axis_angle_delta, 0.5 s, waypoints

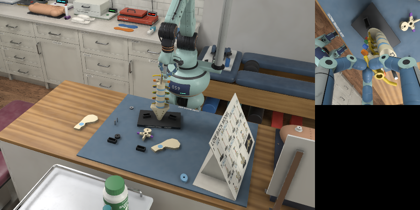R 452 27 289, -5 1 -100, 58 -82 -4, 5, tips 0 -10 132, 10 5 132, -8 5 132. Base. Camera 1756 451 1054, -77 -28 -57, -36 93 3

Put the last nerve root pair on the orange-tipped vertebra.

position: 0.1 0.0 -0.7; rotation: -0.57 -0.49 -0.66 0.7; gripper: 0.0; thumb: 0.0 0.2 -0.2; index: -0.4 -0.4 -0.3; middle: 0.3 0.2 -0.1
base: 0.0 0.0 0.0
